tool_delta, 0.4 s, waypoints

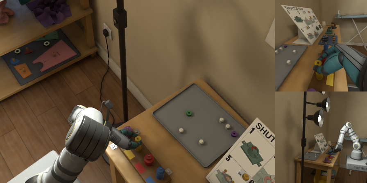R 1 1121 569, 64 67 37, 50 0 -87, 8, tips 13 23 104, 13 52 105, 6 37 55. Base. Camera 1214, 0 83 56, 100 0 0

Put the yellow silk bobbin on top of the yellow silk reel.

R493500507500500500492t500505499i501495499m500500500 B500500500
